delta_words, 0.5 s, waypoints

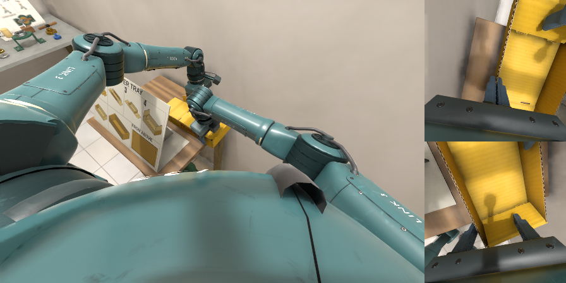R -8 511 385, 12 97 20, 64 -22 73, 76. L -43 511 540, 12 99 -9, -59 0 -81, 2. Base. Head 22 56. Camera 554, 0 83 56, 100 0 0

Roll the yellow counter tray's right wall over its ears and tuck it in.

R right 10 down 9 near 18 tipnear 4 ccw 20 tipright 4 close 1 L left 2 down 15 near 4 tipnear 1 tipleft 1 close 1 B500500500
